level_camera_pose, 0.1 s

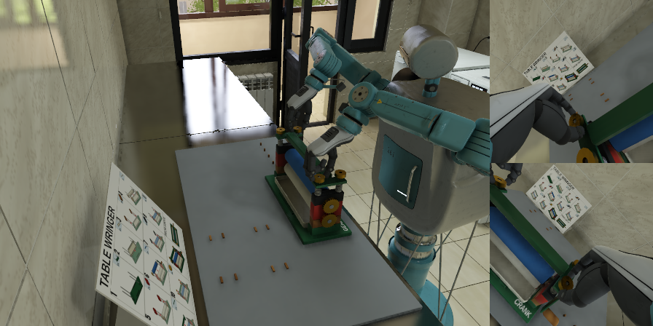R 165 500 1096, 0 100 -1, -93 0 -37, 15, tips 15 25 125, 15 67 125, 7 43 74. L 182 499 791, 0 100 0, 93 0 37, 14, tips 15 -26 124, 16 -66 125, 6 -44 74. Base. Camera 713, -1 50 87, 100 2 0
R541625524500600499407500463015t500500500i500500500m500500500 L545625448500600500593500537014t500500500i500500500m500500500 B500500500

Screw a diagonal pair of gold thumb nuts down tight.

R541625524500600499402500482000t501513496i502487496m500500497 L545625448500600500598500518000t500493499i500507499m500500499
